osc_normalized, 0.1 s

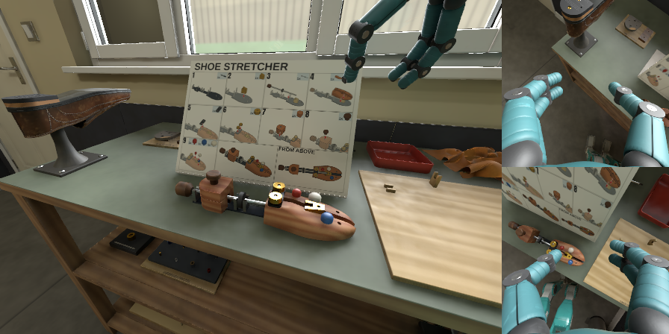R 484 -231 243, 38 8 -92, 11 -99 -4, 70, tips 0 -44 144, 12 43 145, -12 43 145. L 506 349 260, 60 16 -78, 26 -97 0, 69, tips 0 44 145, 12 -43 147, -12 -43 147. Base. Head -7 28. Camera 197 -11 253, 88 -11 -46, -12 -99 0

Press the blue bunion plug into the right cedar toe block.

[0.015, -0.023, -0.025, 0.011, -0.022, 0.001, -0.11, 0.000, 0.000, 0.000, 0.000, 0.000, 0.000, 0.000, 0.000, 0.000, 0.000, 0.000, 0.000, 0.000, 0.000, 0.000, -0.11, 0.000, 0.000, 0.000, 0.000, 0.000, 0.000, 0.000, 0.000, 0.000, 0.000, 0.000, 0.000, 0.000, 0.000]
